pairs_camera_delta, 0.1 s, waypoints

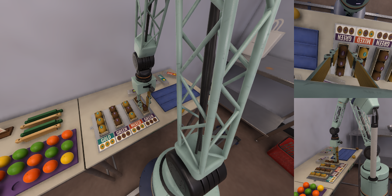R -18 54 714, 0 70 72, -87 35 -34, 41. Base. Head -30 46. Camera 1493, 0 -69 -72

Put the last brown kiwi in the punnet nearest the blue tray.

position x=-1 y=+2 z=+2 rotation rx=+0.1 ry=+0.4 rz=+0.4 grip=-3 | head pan=+0.3 tilt=+0.1
